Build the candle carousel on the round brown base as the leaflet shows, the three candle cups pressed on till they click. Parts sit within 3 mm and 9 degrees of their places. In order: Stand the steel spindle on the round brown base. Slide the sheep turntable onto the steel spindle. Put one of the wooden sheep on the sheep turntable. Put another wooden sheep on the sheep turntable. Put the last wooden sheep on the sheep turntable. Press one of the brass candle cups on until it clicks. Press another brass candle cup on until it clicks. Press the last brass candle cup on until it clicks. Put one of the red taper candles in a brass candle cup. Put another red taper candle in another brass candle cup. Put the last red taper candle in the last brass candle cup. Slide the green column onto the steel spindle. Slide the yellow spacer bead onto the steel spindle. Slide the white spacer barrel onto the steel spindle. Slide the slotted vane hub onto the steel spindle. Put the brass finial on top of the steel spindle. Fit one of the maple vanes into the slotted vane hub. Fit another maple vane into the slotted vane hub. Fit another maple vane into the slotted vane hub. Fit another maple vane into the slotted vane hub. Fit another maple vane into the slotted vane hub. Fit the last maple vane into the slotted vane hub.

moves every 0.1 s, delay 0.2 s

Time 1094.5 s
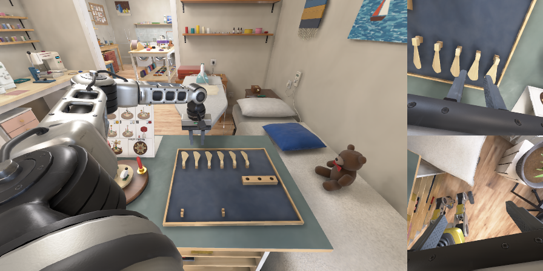C534 R603525208500600500565500424110e593503145 L489607384500600501400500497035e436534338 E550534

L474533499496501500500
L480525500497500500500
L489514500
L497505500
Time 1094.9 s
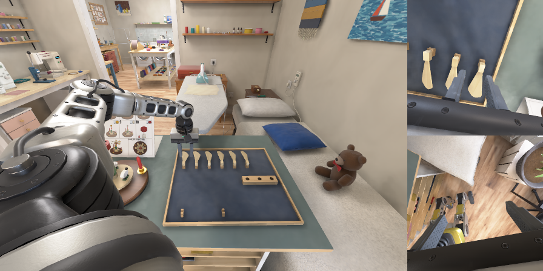C534 R603524208500600500565500424110e593503145 L478621383499600495400499497035e434537337 E550534

hold
hold
L500506499500501499488
L499513499500501498500
L499514499
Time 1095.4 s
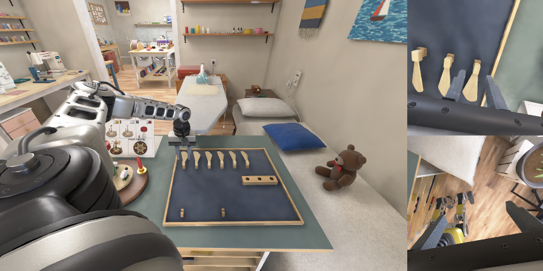C534 R603525208500600500565500424110e593503145 L477623383499600495400499497035e434537337 E550534

L500510499500500499500
L500505500e503498503
hold
hold
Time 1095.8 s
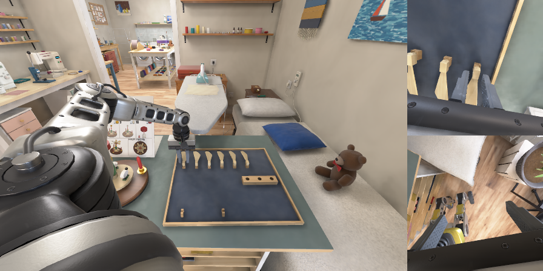C534 R603524208500600500565500424110e593503145 L477628383501600495400501498023e435538337 E550534

L500500499500500500476
hold
hold
hold
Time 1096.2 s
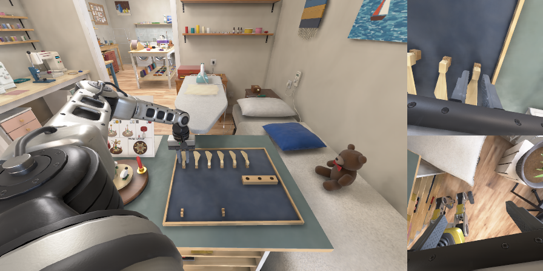C534 R603524208500600500565500424110e593503145 L477628383501600495400501498011e435537337 E550534

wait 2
L500491501
L499480500500499500500
L495472495500495500500
L489472489500490501500
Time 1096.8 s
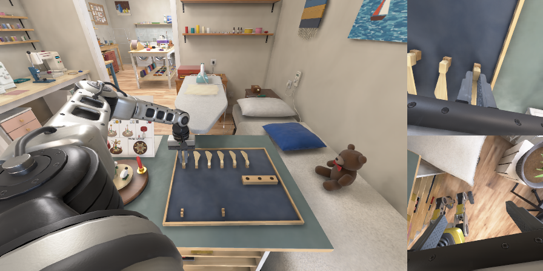C534 R603524208500600500565500424110e593503145 L477625383501600495400501498011e433537336 E550534

L484474486500485501500
L482475483500482500500
L480475482500481500500
L480475482500481501500
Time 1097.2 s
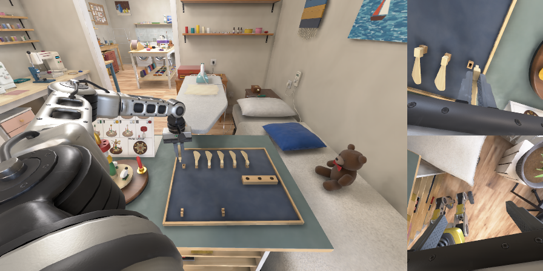C534 R603524208500600500565500424110e593503145 L472613378501600496402501480011e422537329 E550534

L481476482500481501500
L481476482500481501500
L480477482500481501500
L480477482500482501500
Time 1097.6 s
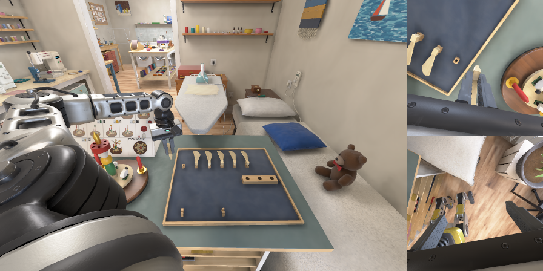C534 R603524208500600500565500424110e593503145 L464604371502600497410501457011e413539322 E550534

L481477482500482501500
L481478482500481500500
L481480482500481500500e488509479
L480481482500481501500
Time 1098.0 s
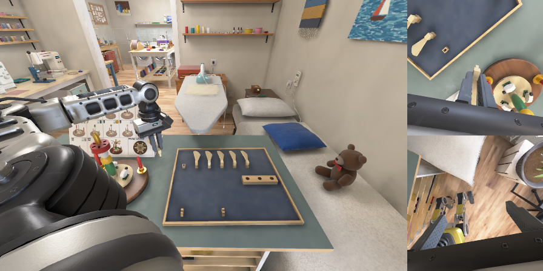C534 R603524208500600500565500424110e593503145 L456594363501600498425500433011e406541312 E550534

L481482482500481501500e490499481
L481482482499482501500e488490479
L480482482500482501500e489485478
L480482482500481501500e489482476
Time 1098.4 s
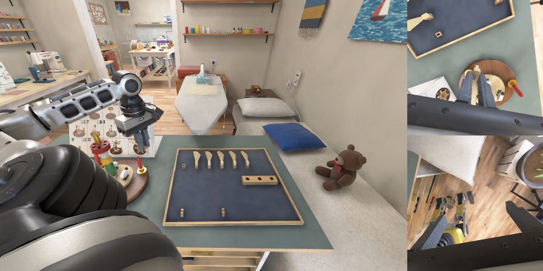C534 R603524208500600500565500424110e593503145 L447584354501600499451500413011e399542300 E550534

L480482482500481500500e490479475
Re500500499 L481482482500482500500e492478473
L482486483500482501500e494480475
L481488486500484501500e495489477
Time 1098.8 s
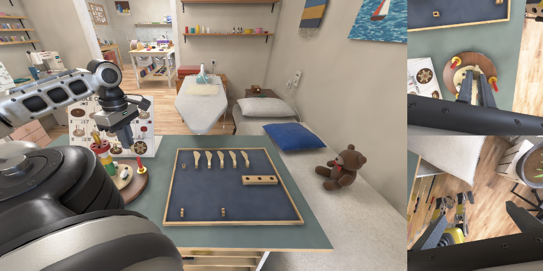C534 R603524208500600500565500424110e593503145 L438576346500600500477500403011e395534288 E550534

L475482500500490500500e498491487
L467475514501497500500e500483493
L461475522501500500500e502482501
L457479525502500500500e502489504
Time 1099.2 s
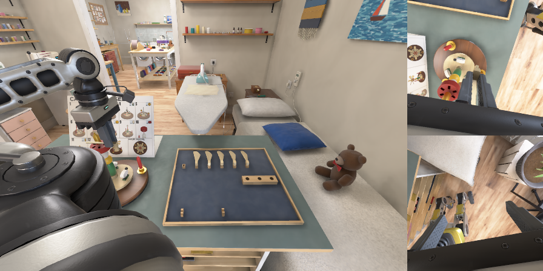C534 R603524208500600500565500424110e593503145 L428569344500600500496500400011e394528282 E550534

L455483526e504483507
L457488525502500501500
L471504517
L485520509
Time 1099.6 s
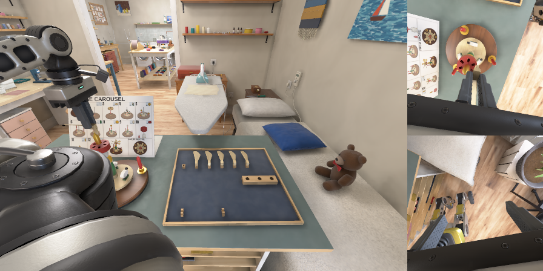C534 R603524208500600500565500424110e593503145 L410560354500600502496502400011e395521285 E550534

L494527504
L498525502
L500523500
L501521500
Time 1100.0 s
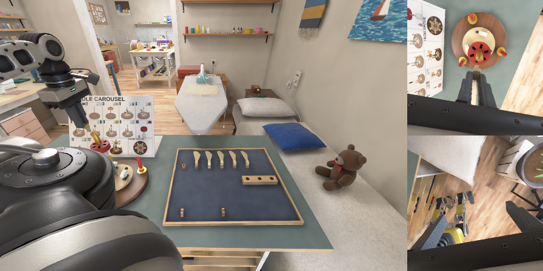C534 R603524208500600500565500424110e593503145 L403568357500600503496503400011e395524285 E550534

L501513500
L500504500
hold
hold
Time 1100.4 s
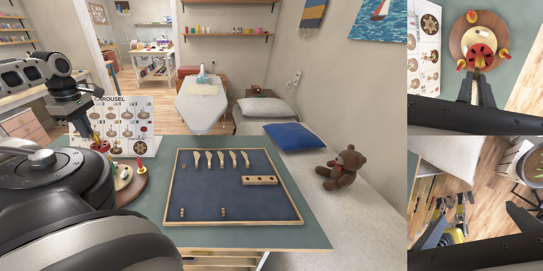C534 R603524208500600500565500424110e593503145 L404575358499600503496503400011e394525284 E550534

hold
L499502499500501500500
L499504499
L499505499500501499500
L500506500
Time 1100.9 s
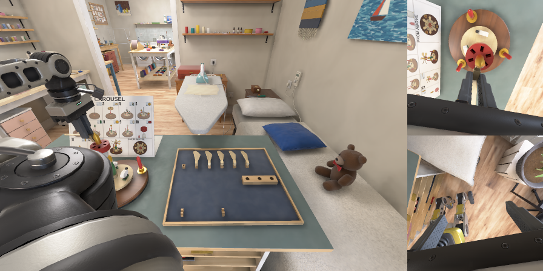C534 R603524208500600500565500424110e593503145 L403576357500600503495503400011e394525284 E550534

L500507500
L500507500
L500505500
hold
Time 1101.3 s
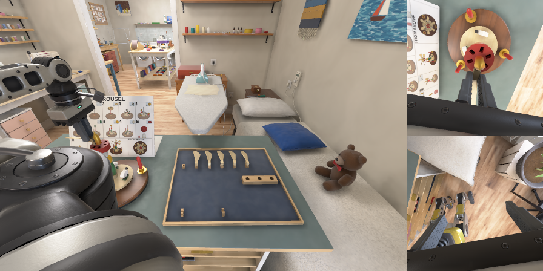C534 R603524208500600500565500424110e593503145 L403579357500600503494503400011e394526284 E550534

hold
hold
L500502500
L500504500
L500504500
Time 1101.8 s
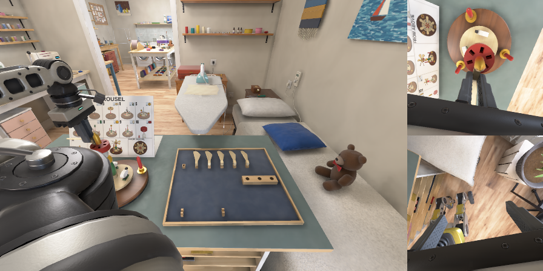C534 R603524208500600500565500424110e593503145 L403579357500600503494503400011e394526284 E550534

L500504500500500500514
hold
hold
hold
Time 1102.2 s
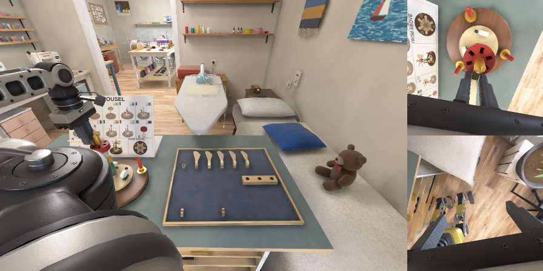C534 R603524208500600500565500424110e593503145 L403581357500600503494503400025e394527284 E550534

hold
hold
L499490507500500500505
L498479516500501500511
